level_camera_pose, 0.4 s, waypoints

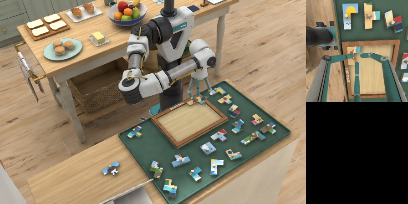R 151 1125 1200, 0 100 0, -1 0 -100, 26, tips 0 -19 199, 17 10 199, -17 10 199. Base. Camera 1193, -5 69 72, 100 7 0
R538781550500600500499500400026t500500500i500500500m500500500 B500500500

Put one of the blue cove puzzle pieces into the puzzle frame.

R571781520500600500502500400026
